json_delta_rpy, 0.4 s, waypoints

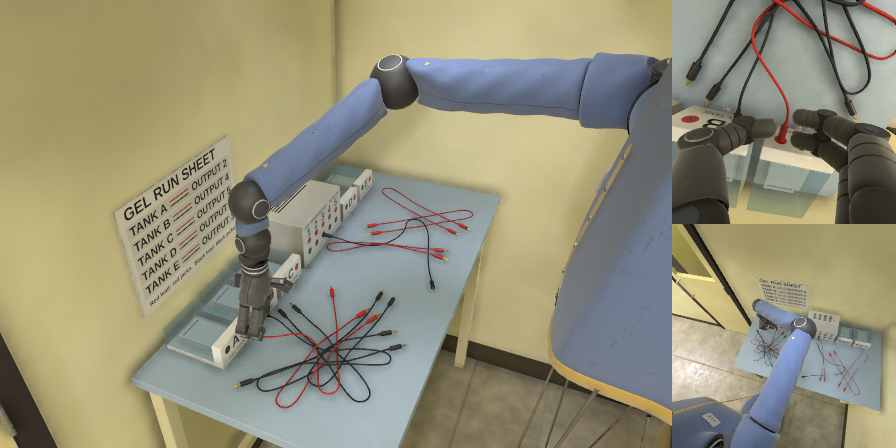R 809 108 70, 6 2 -100, -30 95 0, 17, tips 0 -21 158, 15 19 160, -15 19 160. Base. Camera 136 843 1016, 43 -71 -55, -86 -51 -2

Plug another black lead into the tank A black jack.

{"arm": {"position": {"x": -25.9, "y": -26.7, "z": 11.8}, "rotation": {"roll": 0.0, "pitch": 0.8, "yaw": 34.9}, "thumb": {"thumb_x": 0.0, "thumb_y": -0.2, "thumb_z": 0.1}, "index": {"index_x": 0.0, "index_y": 0.1, "index_z": -0.1}, "middle": {"middle_x": 0.0, "middle_y": 0.1, "middle_z": -0.1}}}
